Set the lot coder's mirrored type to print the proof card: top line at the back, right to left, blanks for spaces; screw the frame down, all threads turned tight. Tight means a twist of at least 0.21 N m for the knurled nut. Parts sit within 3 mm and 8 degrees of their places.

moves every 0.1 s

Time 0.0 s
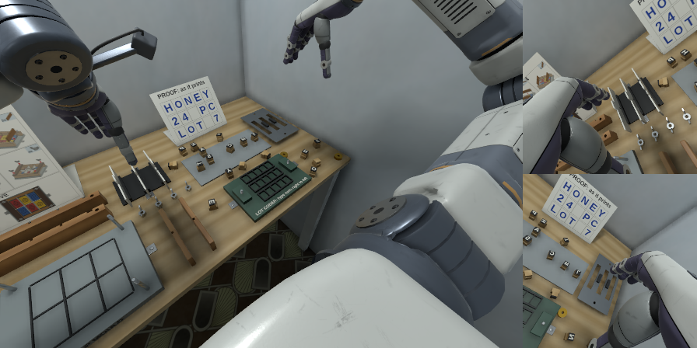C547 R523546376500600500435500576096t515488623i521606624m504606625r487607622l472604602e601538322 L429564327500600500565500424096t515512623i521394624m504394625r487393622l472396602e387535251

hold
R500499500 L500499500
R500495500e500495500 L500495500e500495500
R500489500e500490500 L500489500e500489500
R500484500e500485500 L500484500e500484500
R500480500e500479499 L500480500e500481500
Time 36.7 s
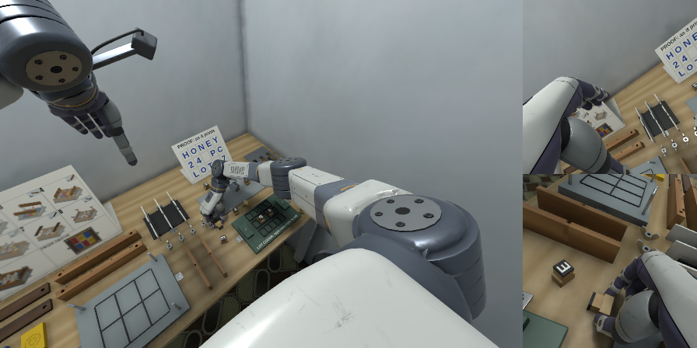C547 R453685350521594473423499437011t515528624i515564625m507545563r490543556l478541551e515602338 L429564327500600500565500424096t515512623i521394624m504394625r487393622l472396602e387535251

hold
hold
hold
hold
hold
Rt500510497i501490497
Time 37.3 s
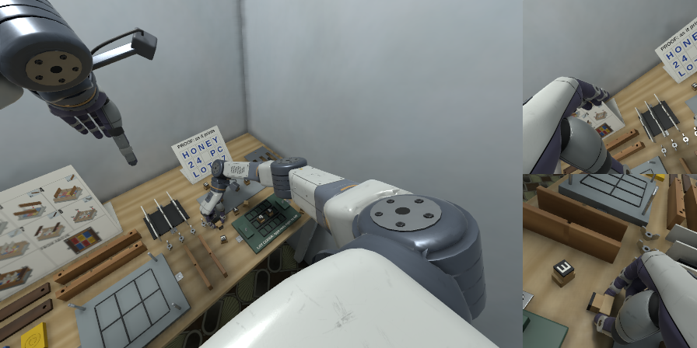C547 R453685350521594473423499436011t515528624i515564625m507545563r490543556l478541551e516602339 L429564327500600500565500424096t515512623i521394624m504394625r487393622l472396602e387535251

Rt500503499i500496499
Rt500499500i500501500
Rt500497500i500503500
Rt500495500i500505500
Rt500493500i500507500m500499505r500499502l500499501
Rt500496500m500498507r500498506l501498505
R500499500i500503500m500498508r500499505l500499504
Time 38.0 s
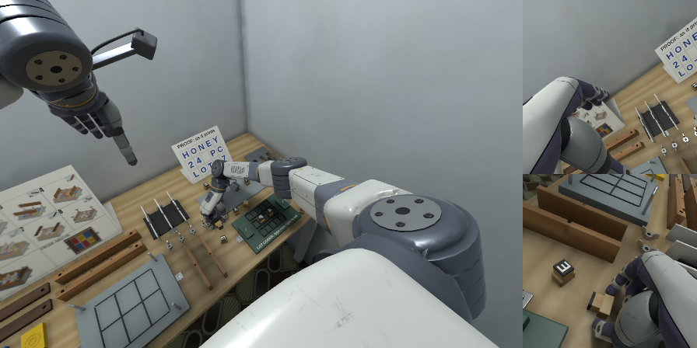C547 R453685350521594473423499436021t515521624i515572626m507544567r490542558l478540553e516602338 L429564327500600500565500424096t515512623i521394624m504394625r487393622l472396602e387535251

Rm499500506r500499503l500499503
Rm499501504r500500502l500500502
R500498500m500500502r500500502
R500495500m500500502r500500502l501500502
R500490500i500499500r500500502
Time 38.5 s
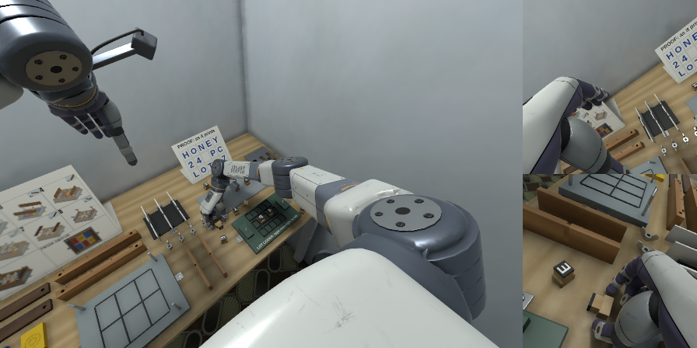C547 R453684350521594473423499436022t515521624i515573626m506543573r490541563l478540557e517602339 L429564327500600500565500424096t515512623i521394624m504394625r487393622l472396602e387535251

R500479500503500502500r500500502l500500502
R502470499506500505500r500500502l500500502
R504472497511500510500
R506482494516500515500r500499501
R507492492521499519500r500499501e556492504
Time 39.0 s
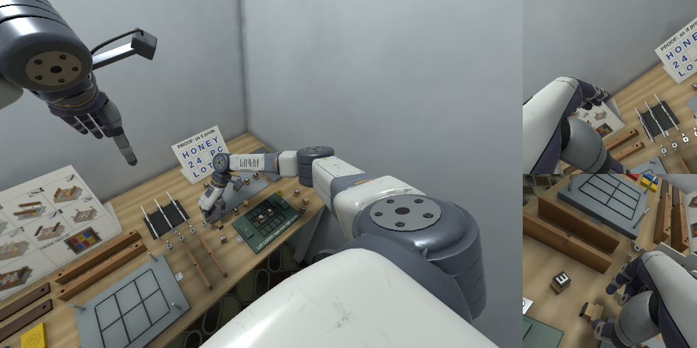C547 R454673350509599488423499436022t515521624i515572626m506543574r490541565l478539559e536597344 L429564327500600500565500424096t515512623i521394624m504394625r487393622l472396602e387535251

R507497491524499521500
R507500491525499522500
R507502491525500522500
R506506492523500521500
R505512493520500518500
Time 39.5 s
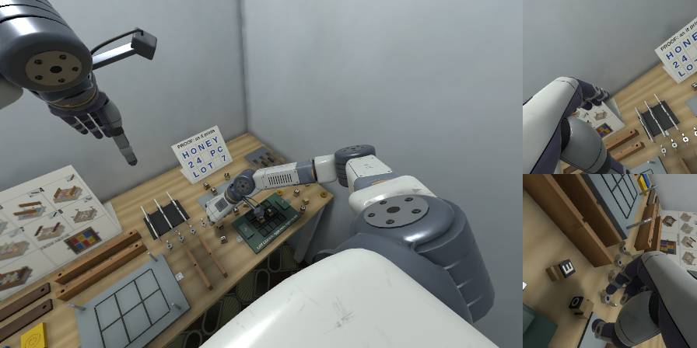C547 R456673347474592530424499435021t515521624i515572626m506543574r490540566l478539559e560596342 L429564327500600500565500424096t515512623i521394624m504394625r487393622l472396602e387535251

R503515496515499513500
R502515497509499509500
R501510499505500505500
R500506499
R500502500
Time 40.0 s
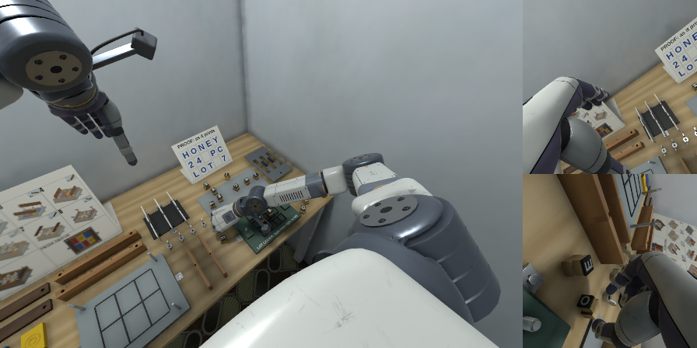C547 R457678346461581543424498435021t515521624i515572626m506543574r490540566l478539559e564599338 L429564327500600500565500424096t515512623i521394624m504394625r487393622l472396602e387535251

hold
hold
hold
R500498500
R500494500
R500488500
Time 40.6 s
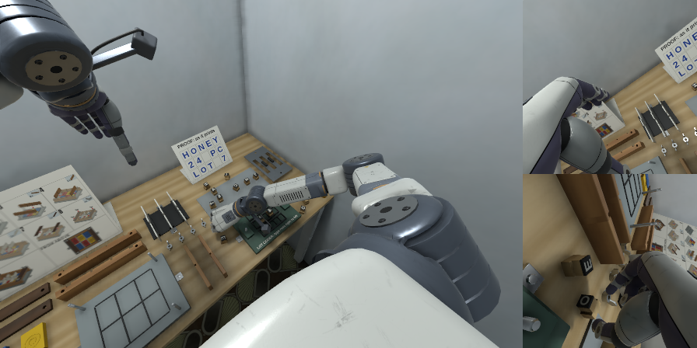C547 R457678346461581543424498435021t515521624i515572626m506543574r490540566l478539559e564599338 L429564327500600500565500424096t515512623i521394624m504394625r487393622l472396602e387535251

R499485500499500499500
R499492500
R499501499
R500510499
R500513500
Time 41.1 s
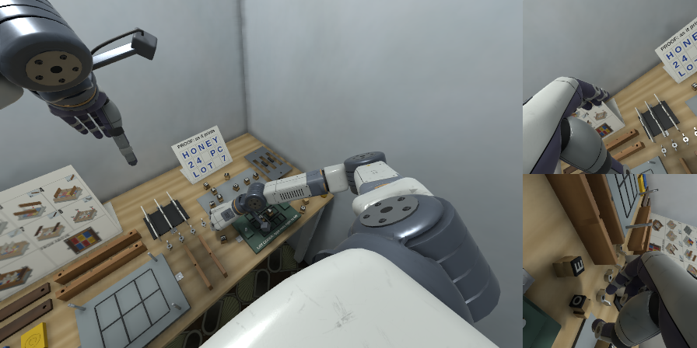C547 R457676346462582542424499435021t515521624i515572626m506543574r490540566l478539559e565598338 L429564327500600500565500424096t515512623i521394624m504394625r487393622l472396602e387535251

R500511500
R500506500
hold
R500501500500501500500
hold
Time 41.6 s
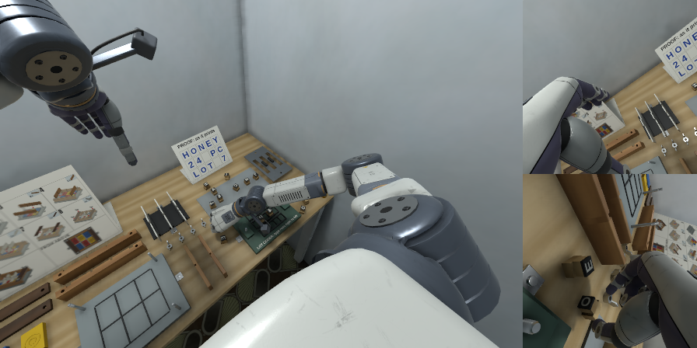C547 R457679346462582542424499435021t515521624i515572626m506543574r490540566l478539559e564600338 L429564327500600500565500424096t515512623i521394624m504394625r487393622l472396602e387535251

hold
hold
R500507499500500501500t500505500i500494500
R500514499
R500516499i500494500
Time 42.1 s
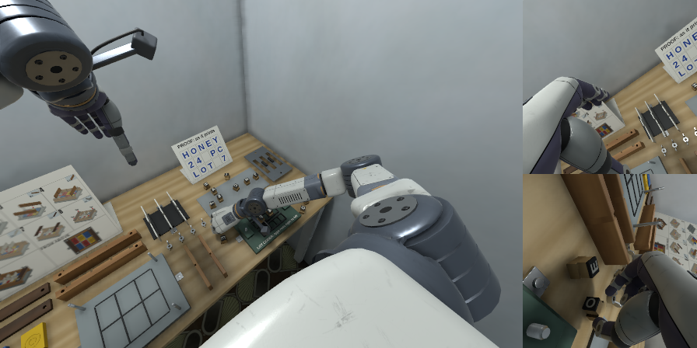C547 R457682346462582543424498435016t515524624i515569626m506543574r490540566l478539559e563601337 L429564327500600500565500424096t515512623i521394624m504394625r487393622l472396602e387535251

R500511500t500504500i500494500
R500506501t500504500i500494500
R500503500501500500500i500494500
R500501500t500504500i501494500
Rt500504500i501494500
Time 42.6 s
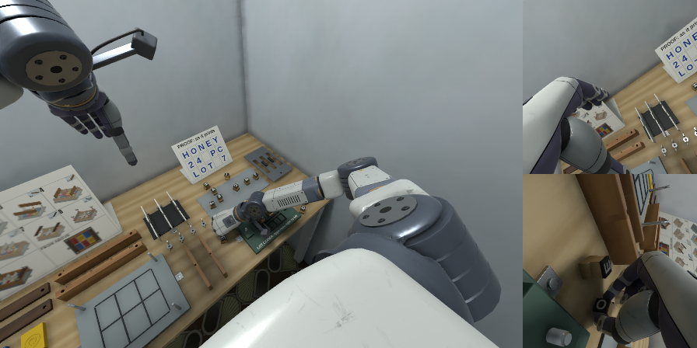C547 R457685346462582543424498435008t515529624i515561626m506543574r490540566l478539559e562602337 L429564327500600500565500424096t515512623i521394624m504394625r487393622l472396602e387535251

R500496500t500499500i500498499
R500491500t501505499i501493498m500500499r500500499
R501481501t501511497i502489496m500500497r500500497l501500497
R501473501t501516495i502486495
R503469502498503498500i502487495m500500497r500500497
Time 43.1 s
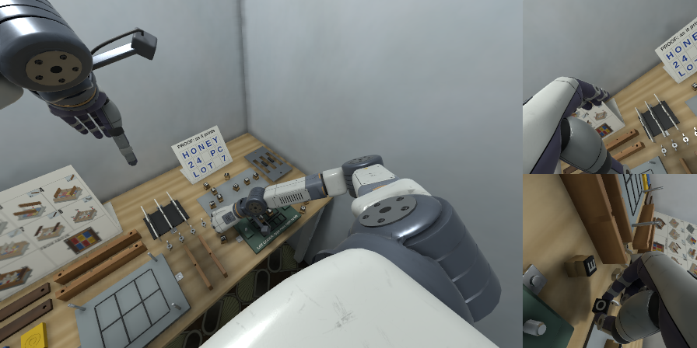C547 R457678346462582543424498435006t515530624i516558626m506543572r490540564l479539557e565600337 L429564327500600500565500424096t515512623i521394624m504394625r487393622l472396602e387535251

R505470503495507496500t501515496i502486495m500500497r500500497l501500498
R510477507490512493500m500500497l501500498
R514484511485518490500m500500497r500500497l500500498
R518492515480523489500m500500497r500500497l500500498
R521496517476526489500
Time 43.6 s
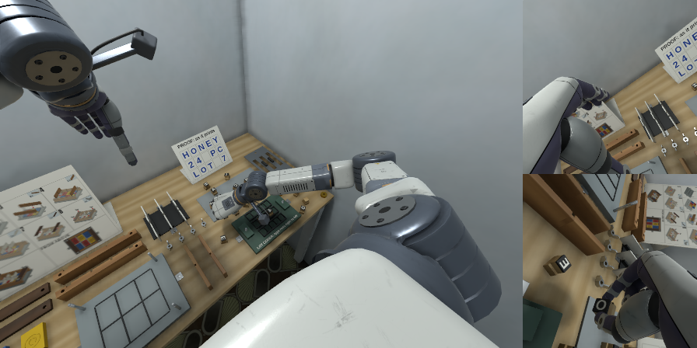C547 R463668350482593532410498456005t515531624i516558626m506544568r490540560l479540554e569596338 L429564327500600500565500424096t515512623i521394624m504394625r487393622l472396602e387535251

R524499519473528490500m500500497r500501497l500501498
R524500519473528492500
R525500519473527495500m500500497l500501498e508490501
R526500520472528498500e511491499
R527500520472528501500m500501498r499501499l500501499e514494496
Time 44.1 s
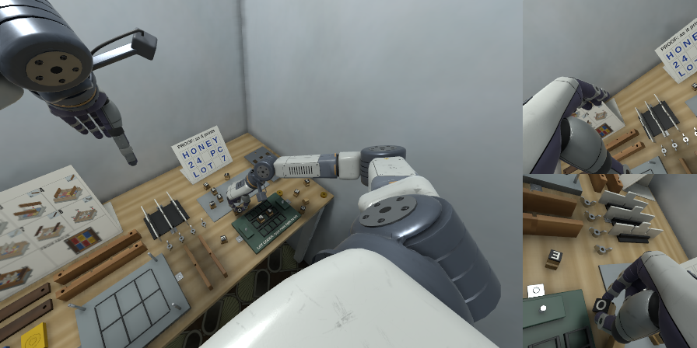C547 R476668358499599488400500504005t515531624i516558626m506544564r491541557l479541552e573592338 L429564327500600500565500424096t515512623i521394624m504394625r487393622l472396602e387535251

R528502519472528504500e516497493
R529502518473527507500
R529502518474527509500t502515496r500502499
R529502517475528512500
R529503516476528514500
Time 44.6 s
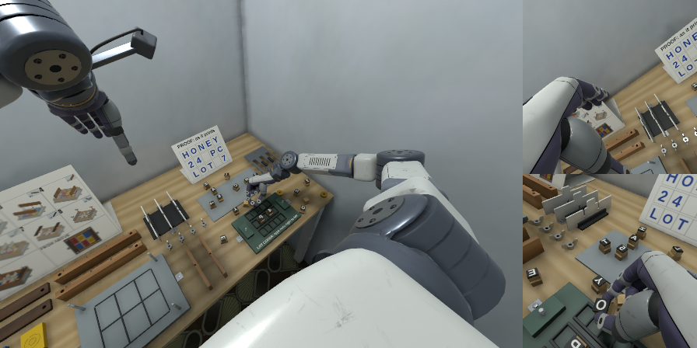C547 R490668365472582450414501551006t515531624i516558626m506545563r490543556l478542551e581592333 L429564327500600500565500424096t515512623i521394624m504394625r487393622l472396602e387535251

R528503514479525515500
R523503511483522514500e512519477
R517508508489516511500e506523477
R511513504493510507500e499524481
R505515503496505504500e493521488
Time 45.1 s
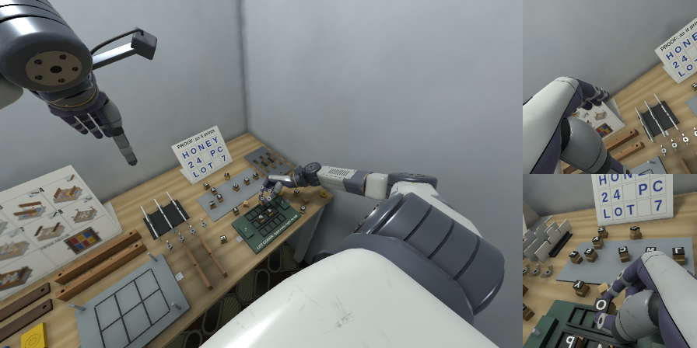C547 R499670371439559447435502576006t515531624i516558626m506545563r490543556l478542551e585601322 L429564327500600500565500424096t515512623i521394624m504394625r487393622l472396602e387535251

R501515501e492516493
R499511500500500500500e493512495
R499506500e496507496
hold
hold
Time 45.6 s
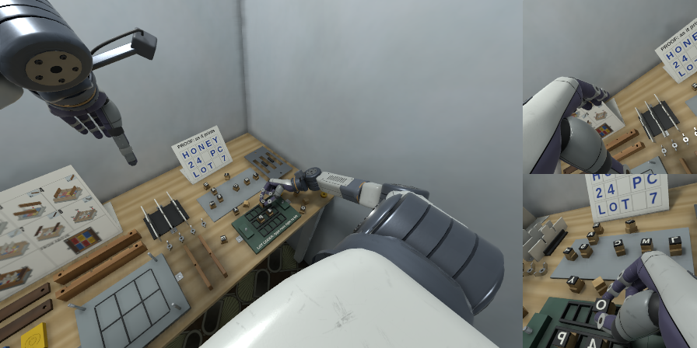C547 R500675371438557447436502577006t515531624i516558626m506545563r490543556l478542551e583607320 L429564327500600500565500424096t515512623i521394624m504394625r487393622l472396602e387535251

hold
hold
R500501500
R499502500500500499500
R499504499501500498500
R499505499
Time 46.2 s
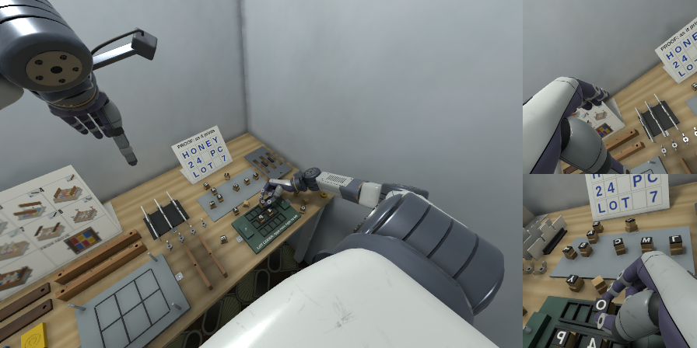C547 R499676371438558447436502577006t515531624i516558626m506545563r490543556l478542551e582607320 L429564327500600500565500424096t515512623i521394624m504394625r487393622l472396602e387535251

R500506500
R499507500
R500507500
R500506500
hold
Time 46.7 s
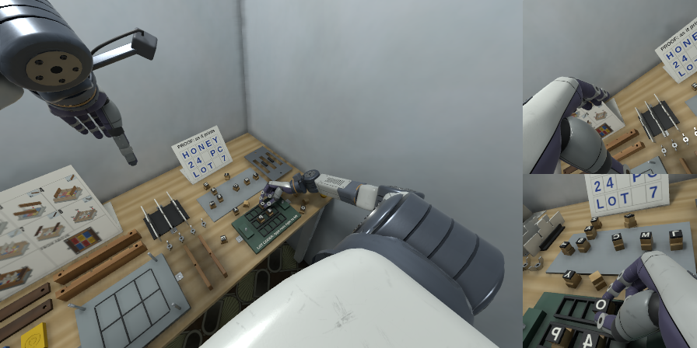C547 R499679371439559447436502577006t516531624i516558626m506545563r490543556l478542551e581609319 L429564327500600500565500424096t515512623i521394624m504394625r487393622l472396602e387535251

R500502500
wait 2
Rt500509497i501491497
R500500500t500502500i500499500
R500495500t500498500i500502500
R499490501t500496500i500504500
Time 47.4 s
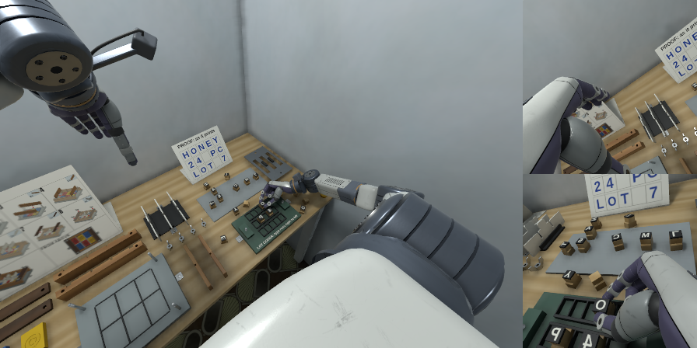C547 R499678371439559447436502577008t516529625i516560626m506545563r490543556l478542551e581608320 L429564327500600500565500424096t515512623i521394624m504394625r487393622l472396602e387535251

R496485503502500498500t500493499i499510499m500500502r500499501l500499501
R491484506505498494500t499489499i499513499m500499505r500499502l500499504
R481487512510495489500t499494500i499510500m500499504r500498506l500499503
R472492519515492484500t500498500m500499507r500499504l501499506
R464495525520490481500i500501500m500500506r500497504l501499504
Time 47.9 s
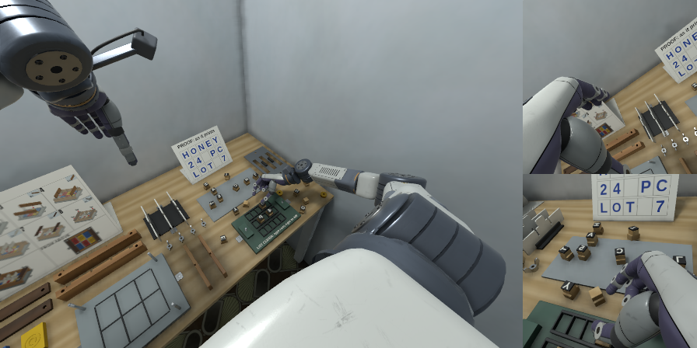C547 R494673374448570451433502574023t515520624i515572625m506544567r490541560l478540554e580602327 L429564327500600500565500424096t515512623i521394624m504394625r487393622l472396602e387535251

R459496528523489479500t500501500m500500506r500498503l501499504
R457496528525489479500m500500502r500499503l500500502
R459497527526489479500m500500502r500500502
R463497525525490482500r500500502l500500501
R468499522523491485500r500500502
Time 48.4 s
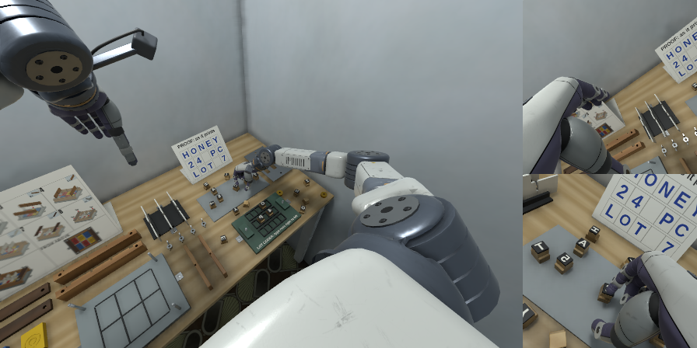C547 R474672390488598483419501559022t515521624i515573625m506543574r490539564l478539559e562597340 L429564327500600500565500424096t515512623i521394624m504394625r487393622l472396602e387535251

R477506516517494489500
R485512510511496493500r500501501e478504504
R494512505506498497500
R498506502
R501503500
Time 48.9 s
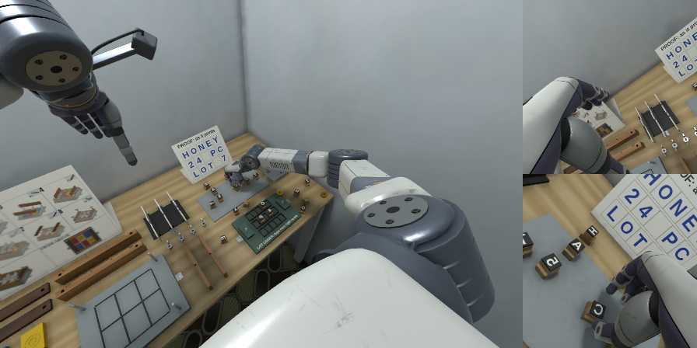C547 R467676396500600500416500554022t515521624i515573625m506543574r490540566l478539560e553598342 L429564327500600500565500424096t515512623i521394624m504394625r487393622l472396602e387535251

hold
hold
hold
R500506500t500504500i500496500
R501511499499500499500
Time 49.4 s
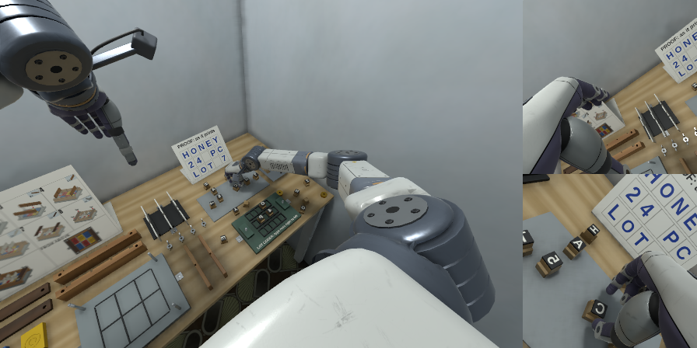C547 R467677396500600500416500554021t515522624i515572625m506543574r490540566l478539560e552599342 L429564327500600500565500424096t515512623i521394624m504394625r487393622l472396602e387535251

R501512499t500504500
R500507499t500504500i500496500
R500503500i500496500
R500501500t500503500i500496500
Rt500503500i500496500
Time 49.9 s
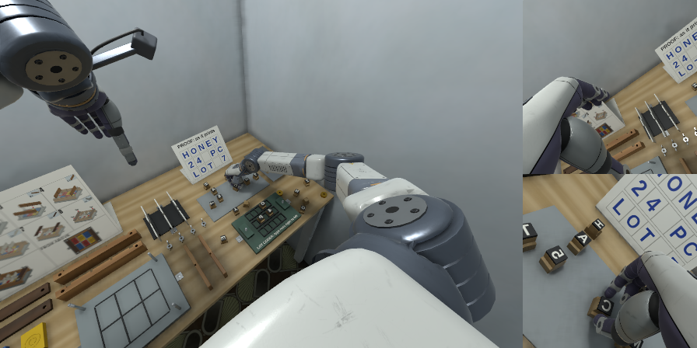C547 R468680396501600499416501554012t516528624i515566625m507543574r490540566l478539560e551600341 L429564327500600500565500424096t515512623i521394624m504394625r487393622l472396602e387535251

Rt499504500i500496500
Ri500496500
R500499500t499504500i500496500
R500495500t500504500i500496500
R500488500t501500500i500499500
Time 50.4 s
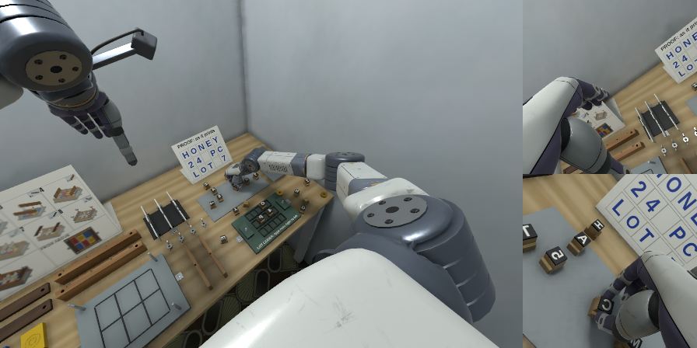C547 R468680395501600499416501554006t515531624i515562626m507543574r490540566l478539560e551600341 L429564327500600500565500424096t515512623i521394624m504394625r487393622l472396602e387535251

R500477500t501505498i501494498m500500499r500500499l501500499
R501469499t501510497i502489496m500500497r500500497l501500497
R503472495500501500500t501514495i502487495
R507481488500503501500t501514496m500500497r500500497
R513491475500505501500i502488496m500500497r500500497l500500498
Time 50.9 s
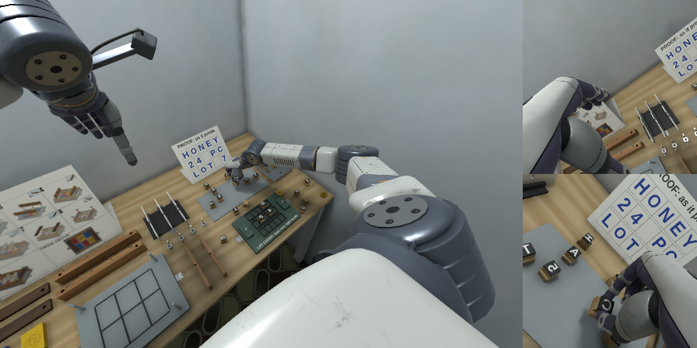C547 R469667392500600500417500556005t515532624i516560625m507544571r490540563l479539557e558595342 L429564327500600500565500424096t515512623i521394624m504394625r487393622l472396602e387535251

R519497463500507500500m500500497l500500498
R525500452500509500500m500500497r500500497l501501498
R528500446500511500500m500500497r500500497l501501498
R530501443499511500500
R528500444499511500500m500500497r500501498l500500498e532493484
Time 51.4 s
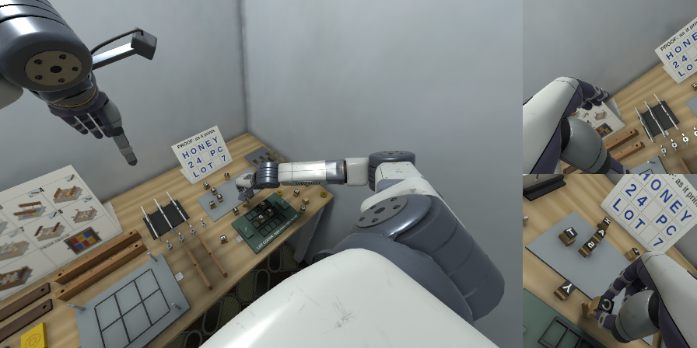C547 R481667370500600500427500568005t515532624i516560625m507544567r491540559l479540554e576593335 L429564327500600500565500424096t515512623i521394624m504394625r487393622l472396602e387535251

R526500449499510500500e526492487
R522501456500509500500m500500497r499501498l500500498e520494489
R516506469500507500500
R510511480499505500500
R505515490m500501499r500502499l500501499
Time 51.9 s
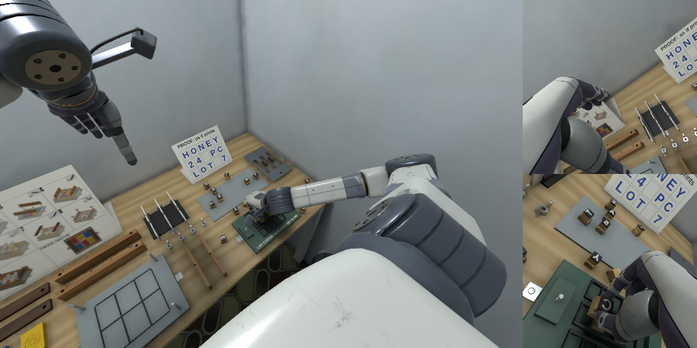C547 R491669350499600500437500578005t515532624i516560625m507544564r490541557l479540552e585592329 L429564327500600500565500424096t515512623i521394624m504394625r487393622l472396602e387535251

R501515497
R500511500
R500507500
R500503500
hold
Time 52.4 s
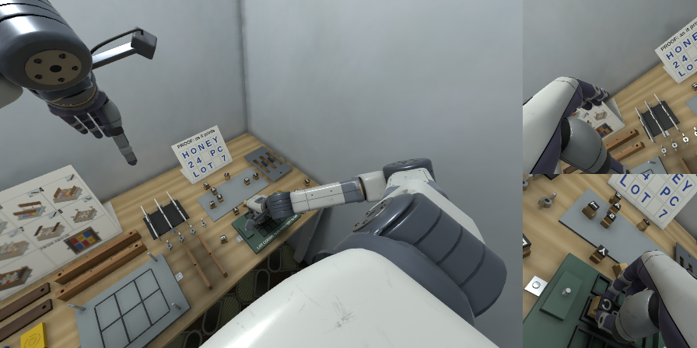C547 R492674349500600499437500578005t515532624i516560625m507545563r490542556l478541551e585594328 L429564327500600500565500424096t515512623i521394624m504394625r487393622l472396602e387535251

hold
hold
R500501500501500500500
R501503500502501500500
R501505499502502501500
R501506499
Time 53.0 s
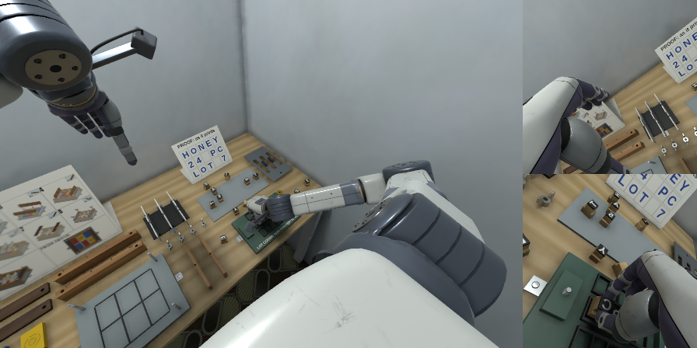C547 R492675349499600501438498579005t515532624i516560625m507545563r490542556l478541551e585595327 L429564327500600500565500424096t515512623i521394624m504394625r487393622l472396602e387535251

R500507500
R500506500
R500506500
R500505500
hold
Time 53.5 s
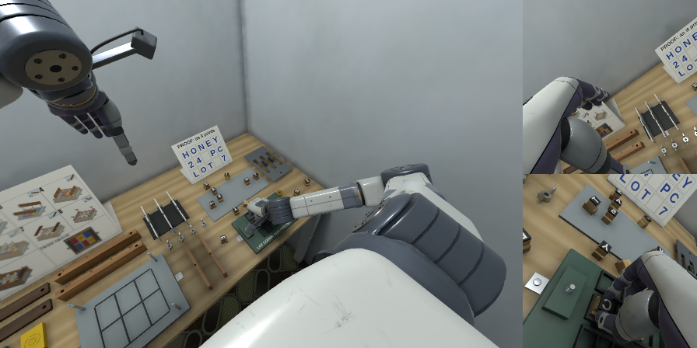C547 R492678349499600502439498579005t515532624i516560625m507545563r490542556l478541551e584597327 L429564327500600500565500424096t515512623i521394624m504394625r487393622l472396602e387535251

hold
R500500500t501509497i501491497
R500499500t500503499i500497499
R500494500t500499500i500501500
R499489502t500497500i500503500
R497486506499501500500t500495500i500505500m500500501
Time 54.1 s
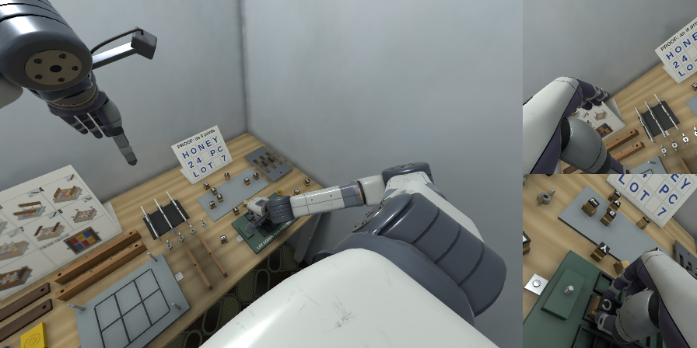C547 R492676349499600502439498579008t515531624i516562625m507545563r490542556l478541551e585596327 L429564327500600500565500424096t515512623i521394624m504394625r487393622l472396602e387535251

R493486512499504500500t500490500i500511500m500501504r500498503l501498502
R486491524498508500500t500492500i499509500m500500505r500498506l500498505
R480497535497511500500m499500506r500499505l500499504
R474500546496514500500i500501500m499500505r500500503l500499503
R471499552495517500500m500499505r500500502l500501503e459517513
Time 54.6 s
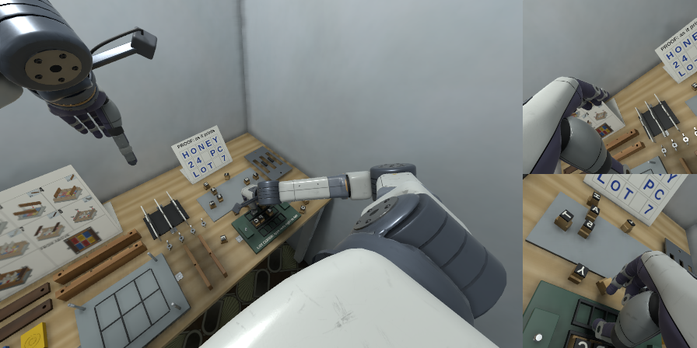C547 R485672360499600498449501586022t515522624i515572625m506545569r490541561l478540555e576600330 L429564327500600500565500424096t515512623i521394624m504394625r487393622l472396602e387535251

R469499554495518500500m500499504r500500502
R469499555495518501500m500499503r500500502l500501503
R470500554495518501500r500500502
R471500554496518501500r500500502
R470500554496518501500r500500502l501499501
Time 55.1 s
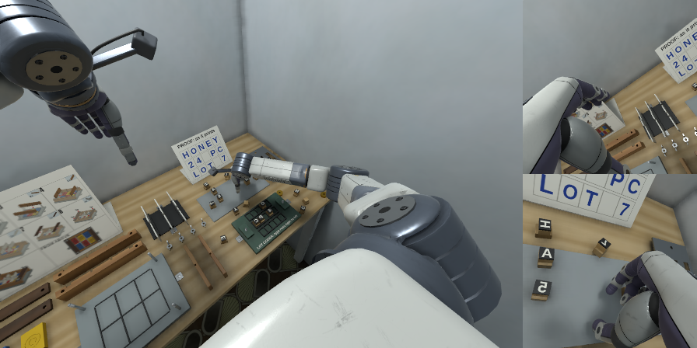C547 R469672390495599488480510597022t515521624i515572625m506544574r490541564l478540559e551607336 L429564327500600500565500424096t515512623i521394624m504394625r487393622l472396602e387535251

R471501553496517502500
R473504549497516502500
R477508542498514502500
R484510530499510501500
R490511519500506501500
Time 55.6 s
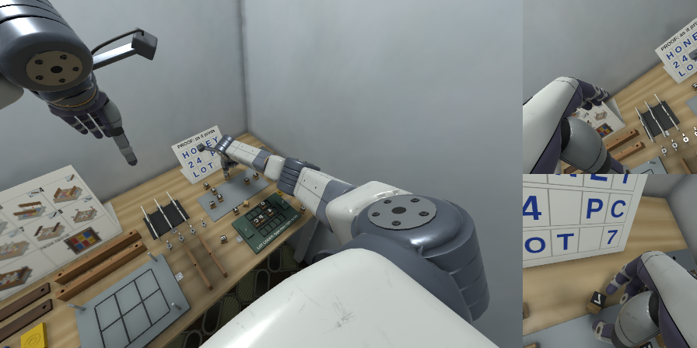C547 R456674412489598483505517598022t515521624i515572625m506544574r490541566l479539560e519603339 L429564327500600500565500424096t515512623i521394624m504394625r487393622l472396602e387535251

R496509510500503500500
R499506504
R501502502501501500500
hold
hold
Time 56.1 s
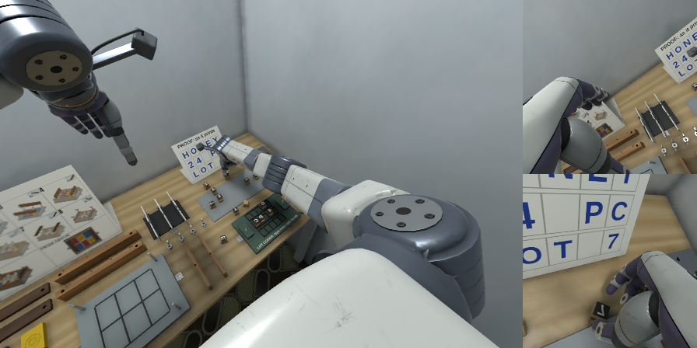C547 R455677415488598484508517598022t515521624i515572625m506544574r490541566l479539560e511600338 L429564327500600500565500424096t515512623i521394624m504394625r487393622l472396602e387535251

hold
R501507498t501504500i500496500
R502512497
R502512497
R501507499t500503500i500496500
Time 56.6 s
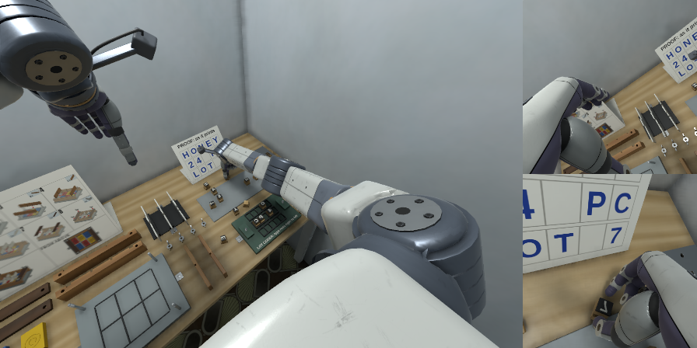C547 R455680414488598484508517598017t515524624i516569625m506544574r490541566l479539560e511601338 L429564327500600500565500424096t515512623i521394624m504394625r487393622l472396602e387535251

R501503500
Rt500503500i500496500
Ri500496500
R500499500500501500500t500503500i500496500
R500495501t500503500i500496500
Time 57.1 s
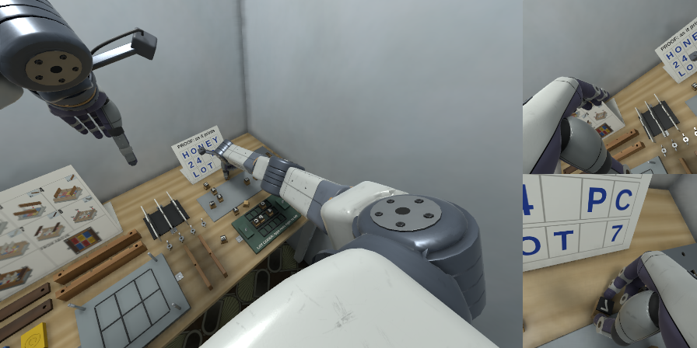C547 R456681414488598484508517598010t515528624i516564625m506544574r490541566l479539560e510601337 L429564327500600500565500424096t515512623i521394624m504394625r487393622l472396602e387535251

R500488500500500501500i500496500
R502476498500496501500t500503500i500496500e529501509
R504467494501491500500t499498500i500495500
R507470489501482501500i500495500
R509480483500474501500i501495500
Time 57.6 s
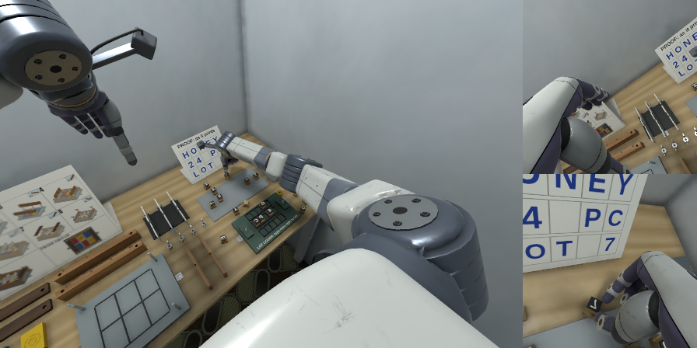C547 R457669412489598484496515599006t515529624i516557626m506544574r490541566l479539560e525602341 L429564327500600500565500424096t515512623i521394624m504394625r487393622l472396602e387535251

R512491478500467502500i501495500
R513497476501463502500i500495500
R515500475501461502500t500504500i500496499
R515500474500460503500t501511498i501491496m500500498r500500498l500500498
R515500474499460503500t500505501i500499500m500500501r500500501l500499500
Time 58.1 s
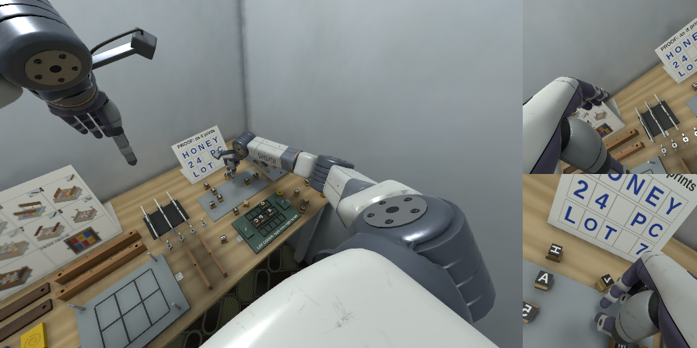C547 R464667400498598481438514578000t515532624i517549624m506544574r490541565l479539559e545603341 L429564327500600500565500424096t515512623i521394624m504394625r487393622l472396602e387535251

R515500474499460503500t500503501m500500501r500500501l500500501
R514500475499460503500t500502501l500500501
R514501475499460502500t500505500
R514501475498460502500t500506500
R515501474498460502500t500506500
